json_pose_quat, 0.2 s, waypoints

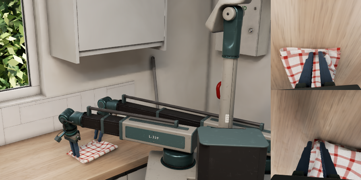R 498 625 932, 14 24 -96, -48 -83 -28, 22. L 299 695 929, 23 -7 -97, 50 86 6, 13. Camera -1239 206 1742, 95 11 -28, 11 -99 0
{"right": {"position": [0.498, 0.625, 0.932], "rotation": [0.139, -0.955, 0.259, -0.038], "gripper": 0.022}, "left": {"position": [0.299, 0.695, 0.929], "rotation": [0.121, 0.261, 0.958, -0.004], "gripper": 0.013}}

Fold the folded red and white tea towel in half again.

{"right": {"position": [0.497, 0.625, 0.932]}, "left": {"position": [0.298, 0.695, 0.930]}}
